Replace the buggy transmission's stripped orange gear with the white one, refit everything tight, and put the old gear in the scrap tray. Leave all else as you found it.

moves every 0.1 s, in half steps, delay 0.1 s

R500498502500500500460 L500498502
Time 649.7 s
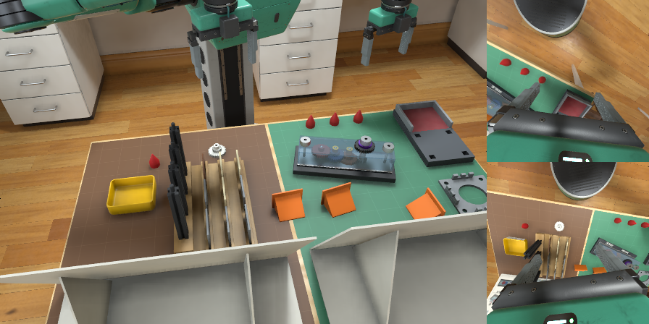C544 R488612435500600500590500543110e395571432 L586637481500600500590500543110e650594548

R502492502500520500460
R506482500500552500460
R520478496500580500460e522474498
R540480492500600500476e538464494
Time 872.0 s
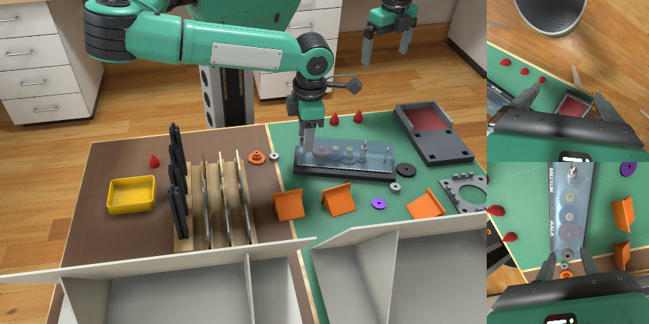C544 R530655423500600499516499401048e439580419 L586636481500600500590500543110e650594548

R498500502500394500500
R498498502500392500500e500510498
R498498502500392500500
R500498500500392500500
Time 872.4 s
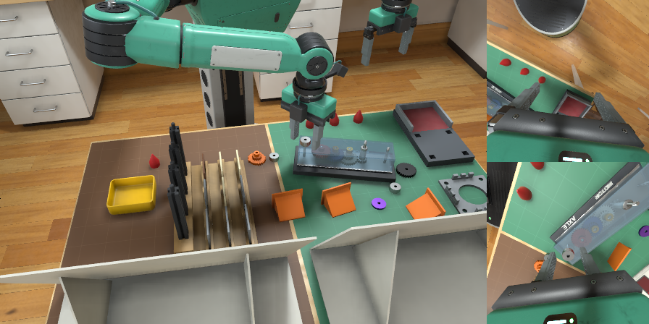C544 R530655423500600500580500440048e439583419 L586636481500600500590500543110e650594548

R500500502500392500500e504506500
R498498502500392500500
R498498502500392500500
R498498500500400500460
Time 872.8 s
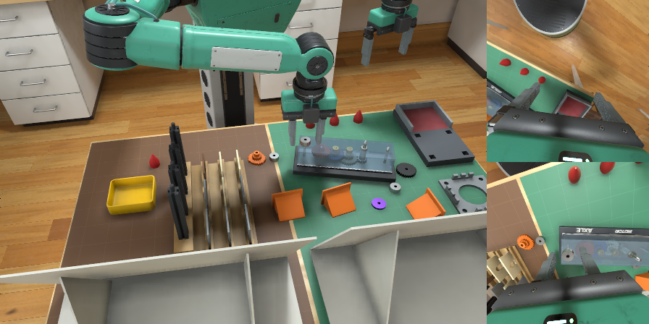C544 R530655423500600499599500514048e439584419 L586637481500600500590500543110e650595548

R498500500500442500460
R498498502500490500460
R498498502500548500475e502496500
R498498502500590500500
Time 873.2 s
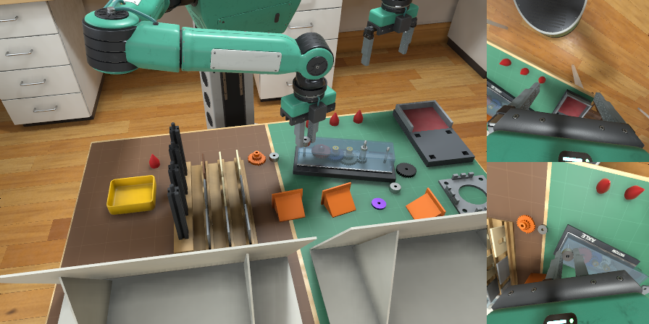C544 R530655423500600500591500542021e438585418 L586637481500600500590500543110e650594548

R498498502500610500500
R498498502500614500500e506488502
R498498502500614500500
R498498502500614500500
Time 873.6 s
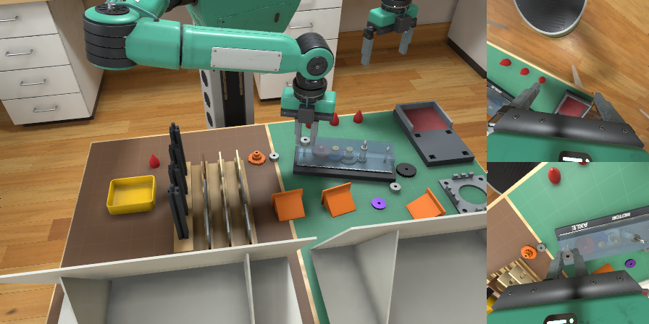C544 R530655423500600500594500467021e439583419 L586637481500600500590500543110e650594548

R498498502500612500500
R498498502500612500500
R498498502500612500500e506488502
R498498502500614500500
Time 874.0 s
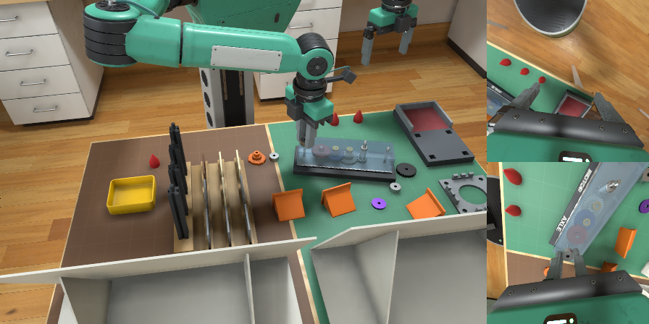C544 R530655423500600500541500409021e439582419 L586637481500600500590500543110e650594548

R498498502500612500500
R498498502498612500500
R498498502498612500500
R498498502500614500500e506488502
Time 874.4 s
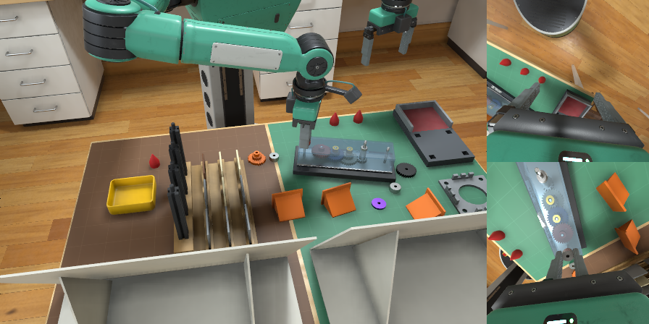C544 R530655423500600500463500407021e439580419 L586637481500600500590500543110e650595548

R498498500500614500500
R498498500500612500500
R498498500500612500500
R498498500500612500500e506488502
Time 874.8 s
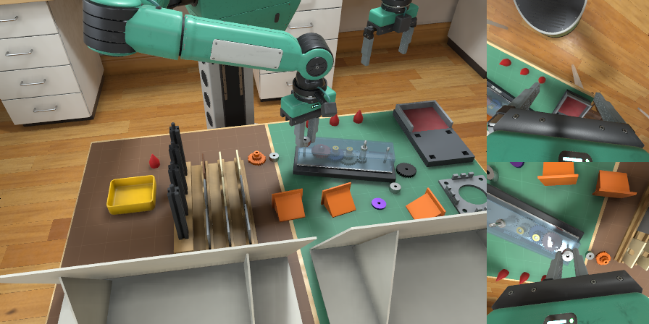C544 R530655423500600500407500463021e440577420 L586636481500600500590500543110e650594548

R498498500498614500500
R498498500498608500500
R498498500500570500500
R498498502500530500500
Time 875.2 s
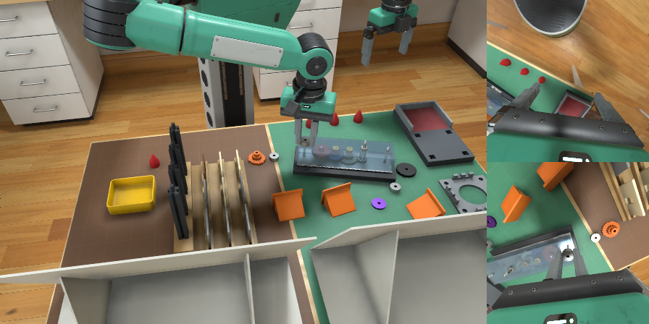C544 R530655423500600499407501536021e440575420 L586637481500600500590500543110e650594548

hold
hold
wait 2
R498498502500540500500e506492502
R498498502500570500500
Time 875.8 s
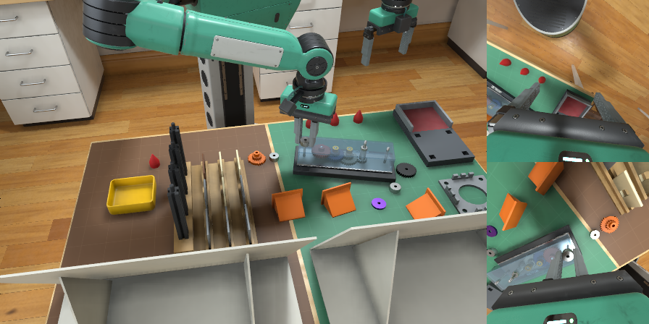C544 R530655423500600499409500541022e441574420 L586637481500600500590500543110e650594548

R498498500500558500500
hold
hold
hold
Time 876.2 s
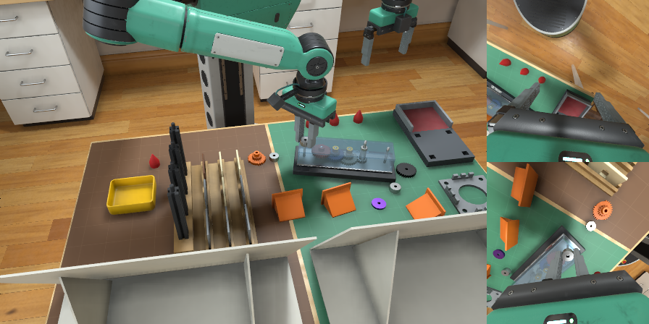C544 R530655423500600500428500569023e441573421 L586637481500600500590500543110e650594548

R498498502500502500515
hold
R498498502500500500500
hold
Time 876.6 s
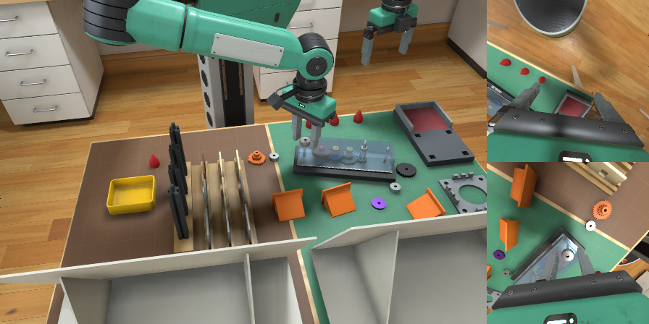C544 R530655423500600500428500570038e441573421 L586637481500600500590500543110e650594548

R498492500
R498482500
R496476502500484500500
R492474504500454500500
R482476506500424500500
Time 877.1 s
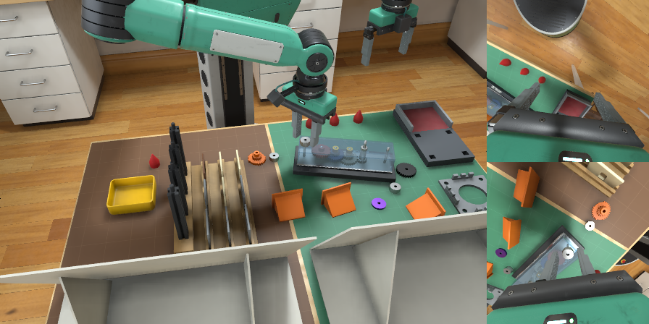C544 R530652423500600500425500566038e440571421 L586637481500600500590500543110e650594548

R468478508500402500500e466502500
R458488510500392500500e458506500
R454500512500390500500e458512500
R454510512500390500500e456522498
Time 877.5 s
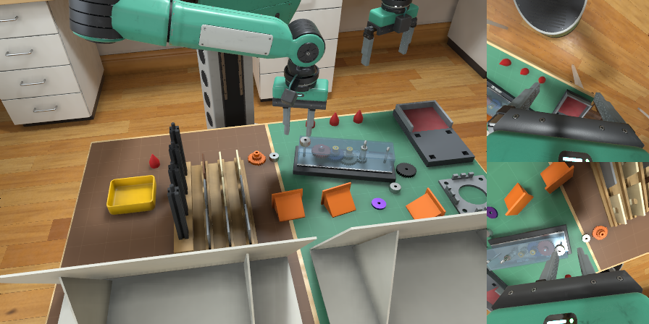C544 R525648425500600499400500508038e434572421 L586637481500600500590500543110e650594548

R456514512500390500500e462520500
R460520510500388500500
R468528510502390500500
R476530506500396500500
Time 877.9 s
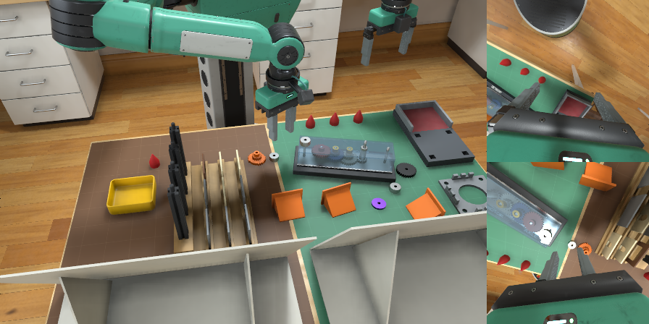C544 R516652427500600499425500434038e425576421 L586637481500600500590500543110e650594548

R486530504500408500500
R494530502500434500500e502518496
R500534502500468500500e510514496
R500534502
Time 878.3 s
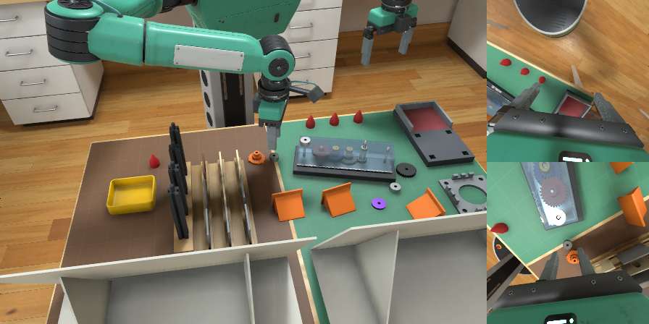C544 R513658427500600500479500402038e422581420 L586636481500600500590500543110e650594548

R498532502
R498526502
R498520502
R500510502
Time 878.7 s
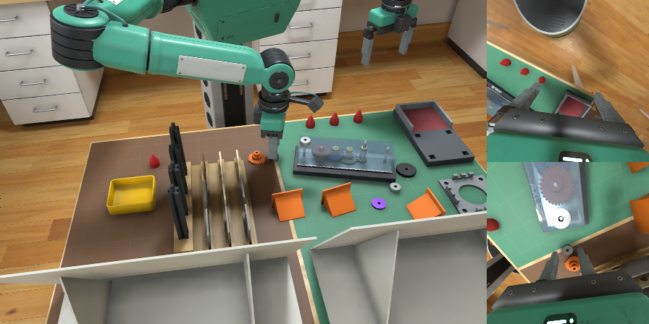C544 R513665428500600500483500401038e423584420 L586637481500600500590500543110e650594548

R500504500
hold
R498498502
hold
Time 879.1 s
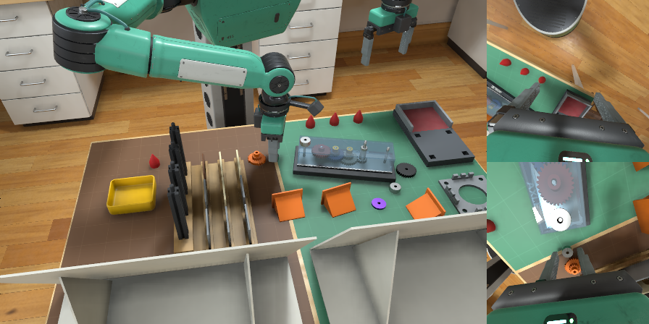C544 R513667428500600500483500401038e424585420 L586637481500600500590500543110e650594548

R498502502
R500512500
R500516500
R500514502
R498508502
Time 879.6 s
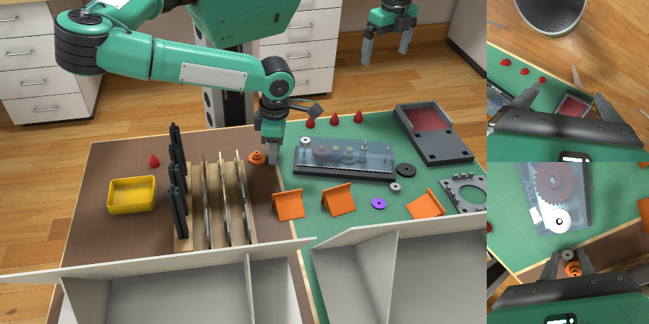C544 R513669427500600500483500401038e424586419 L586637481500600500590500543110e650594548

R498504502
R498500502500500500462
hold
hold
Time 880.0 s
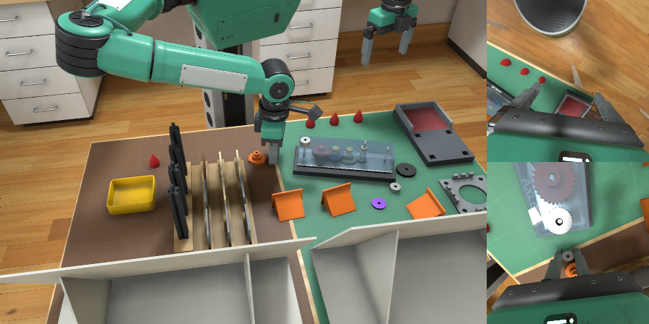C544 R513670428500600500483500401023e424587419 L586637481500600500590500543110e650594548

hold
R500494500
R500484500
R498472502
R498460502
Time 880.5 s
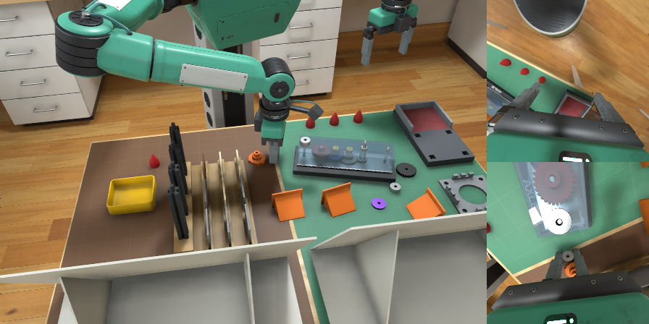C544 R513669427500600500483500401023e424586419 L586637481500600500590500543110e650594548

R498452502
R500450500
R506448500500482500500e506472504
R518444496500450500500
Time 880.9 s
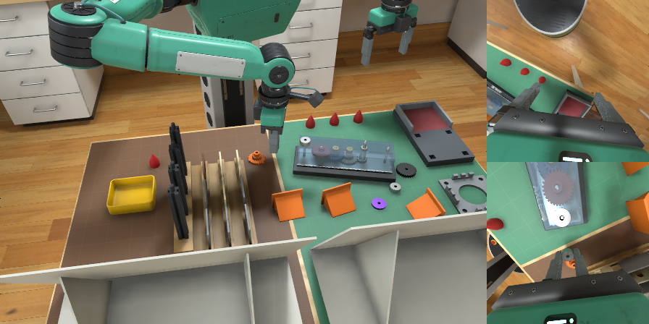C544 R513660428500600500483500401023e423582420 L586636481500600500590500543110e650594548

R544446492500420500500
R576460486500400502500
R606474480500390502500
R626484478500386500500e620510496
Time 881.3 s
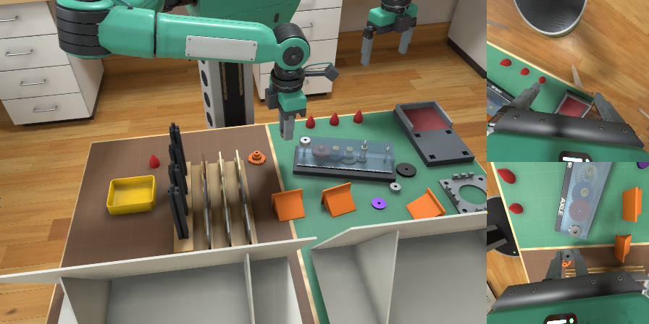C544 R522650426500600500533500406023e431578420 L586636481500600500590500543110e650594548

R636488476500386498500e630514504
R638488474500386498500e636516514
R634492476498384498500
R622498476498384498500
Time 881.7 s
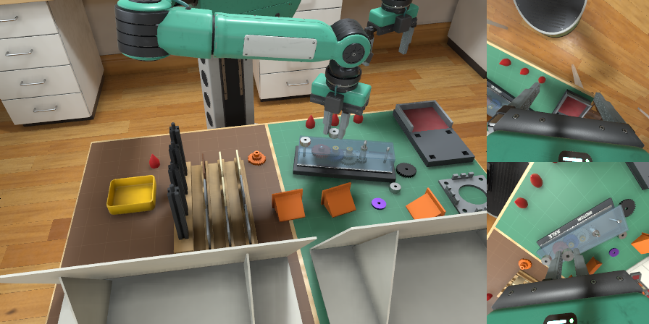C544 R549647421499600501591501460023e457581420 L586637481500600500590500543110e650594548

R600508480498386498500
R578516484498386498500
R554522490498392498500
R528522494500404498500
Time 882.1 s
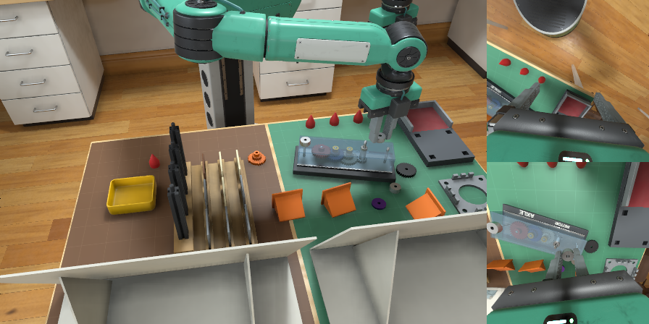C544 R572649417500600500592500540023e479587426 L586637481500600500590500543110e650594548

R510518496500432500500
R500508498498468500500
hold
hold
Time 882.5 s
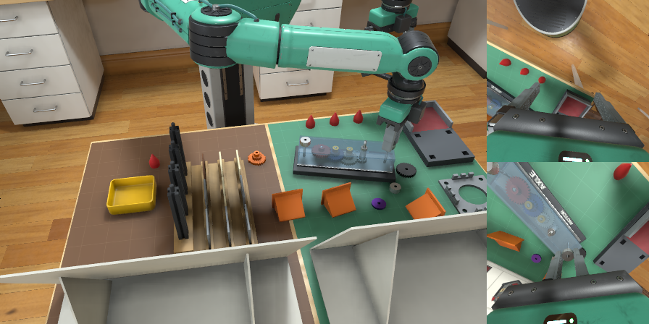C544 R576652416500600500562500579023e484590428 L586637481500600500590500543110e650594548

hold
hold
R496498500
R494498500
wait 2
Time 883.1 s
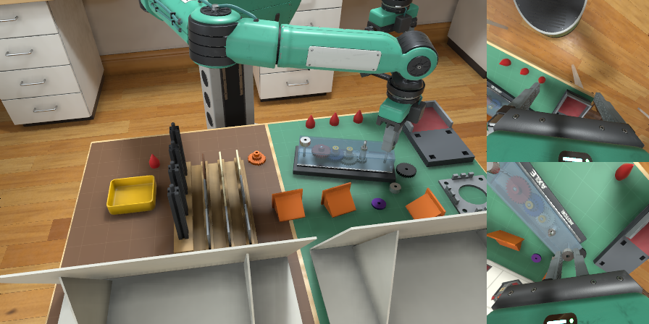C544 R576653416500600499561501579023e483590428 L586637481500600500590500543110e650594548

hold
R498500502500488500500
R498502504500476500500
R498504502500470500500
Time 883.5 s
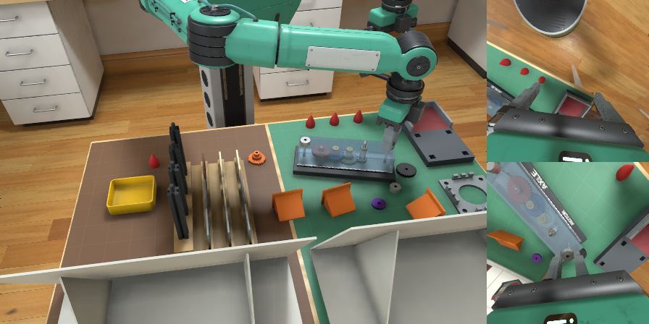C544 R576653416500600499559501581023e483590428 L586637481500600500590500543110e650594548

R496504502500472498500
R496504502
R496504500500502500500
R496502500500542502500
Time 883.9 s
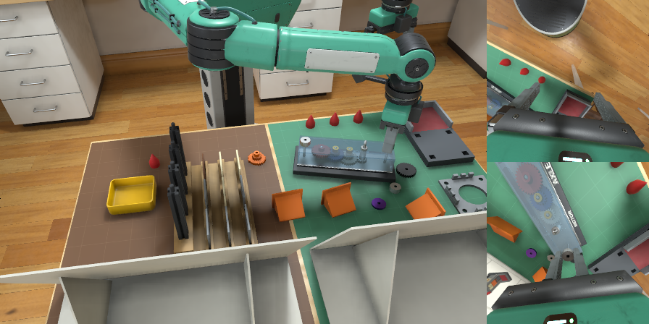C544 R576654416501600499544500590023e482591427 L586637481500600500590500543110e650594548

R496502500500582500500
R496502500500606500500e506490504
R496502500500612500500
R496500500500612500500
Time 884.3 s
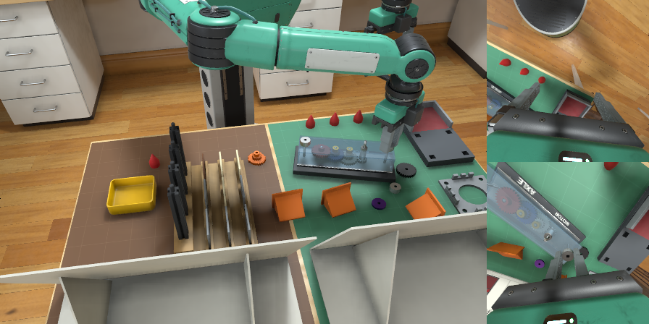C544 R576654416500600499580500560023e483590428 L586637481500600500590500543110e650595548

R496500500500612500500
R496500500500610500500
R496500500500610500500
R496500500500612500500
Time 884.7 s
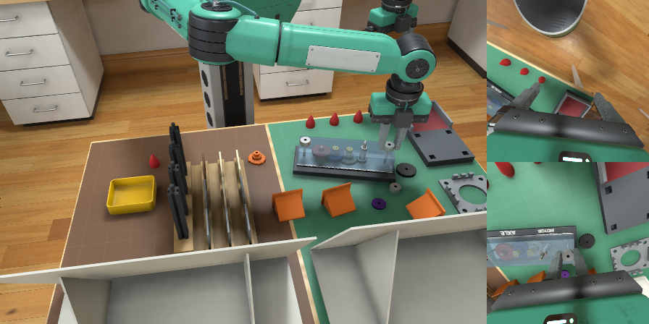C544 R576654416500600500599500486023e483588428 L586637481500600500590500543110e650595548

R496500500500612500500
R496500500500610498500
R496500500500610498500
R494500500500612500500
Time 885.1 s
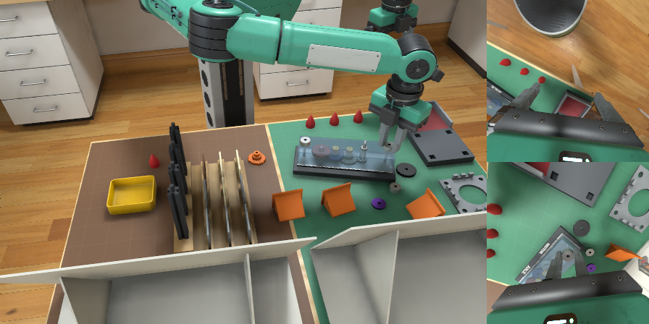C544 R576654416500600500559500420023e483587428 L586637481500600500590500543110e650595548

R494500500498612500500
R494500500498610500500
R494500500500610500500
R494500500500612500500e510490504
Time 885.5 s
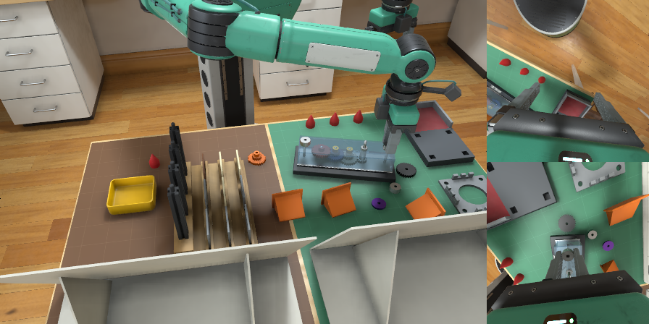C544 R576654416501600500485500401023e483586428 L586637481500600500590500543110e650595548

R494500500500612502500
R494500500500610500500
R494500500500612500500
R494500500500612502500
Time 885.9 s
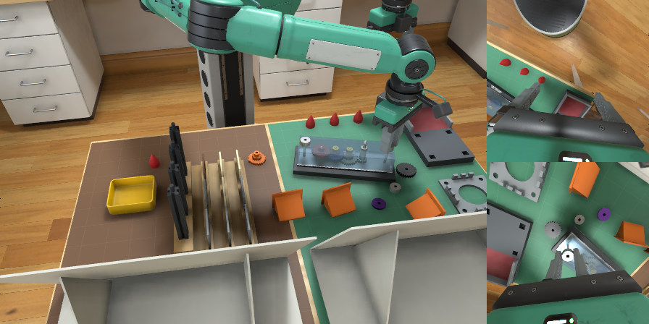C544 R576654416501600500420501440023e484583429 L586637481500600500590500543110e650594548

R496500500500612500500
R496500500500610500500
R496500500500610500500e510486508
R496500500500610500500
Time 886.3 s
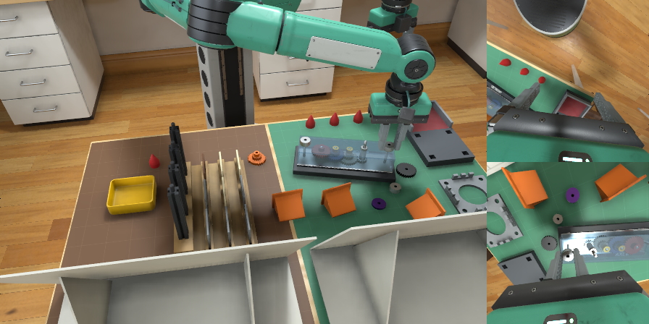C544 R576654416501600500401501515023e484581430 L586637481500600500590500543110e650594548

R496500500500612500500
R496500500500610500500
R496500500500602500500
R496500500500568500500
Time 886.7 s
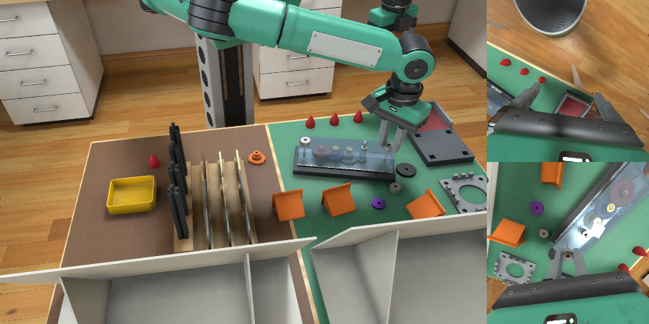C544 R576654416500600500441500581023e486578431 L586637481500600500590500543110e650594548

hold
hold
hold
R496500500500494500525
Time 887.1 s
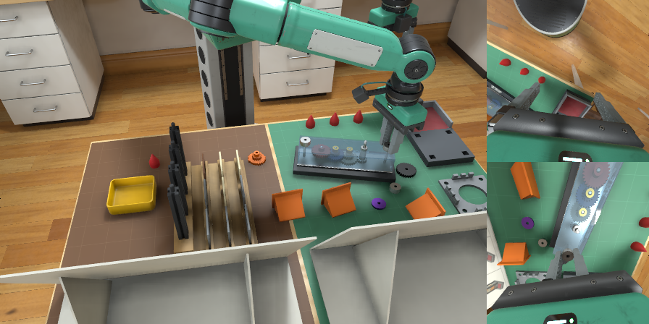C544 R576654416500600500467500594023e486577431 L586637481500600500590500543110e650594548

R496500500500482500500
R498498502500444500500
R498496502500406500500
R498496502500386500500
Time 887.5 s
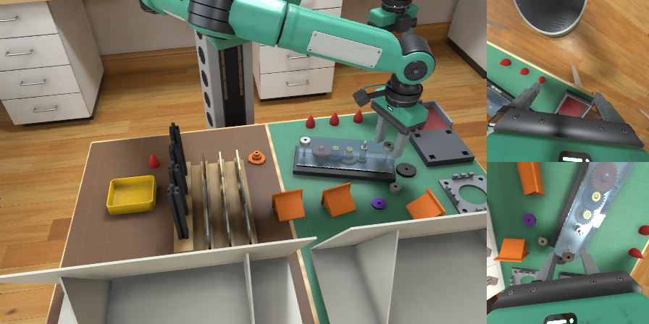C544 R576654416500600500451500587048e486577431 L586637481500600500590500543110e650594548

R498498502500384500500
R496500502500384500500
R496498500500384500500
R498496500500384500500
